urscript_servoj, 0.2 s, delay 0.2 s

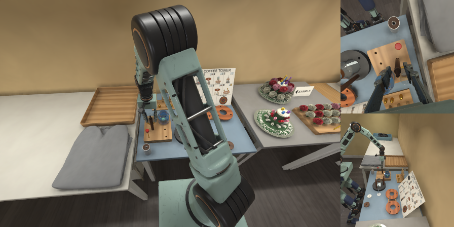R joints -32 36 -8 104 8 41 22, 472 214 155, 0 0 -100, 4 100 0, 42. Torso joints 350. Base. Camera -3 129 762, 64 -5 -76, -8 -100 0
servoj([-0.5623, 0.6233, -0.1444, 1.8102, 0.1332, 0.7189, 0.3857])
rq_move(178)
set_torso([0.350])
set_base([0.000, 0.000, 0.0000])

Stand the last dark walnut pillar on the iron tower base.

servoj([-0.5626, 0.6220, -0.1445, 1.8103, 0.1329, 0.7201, 0.3860])
rq_move(229)
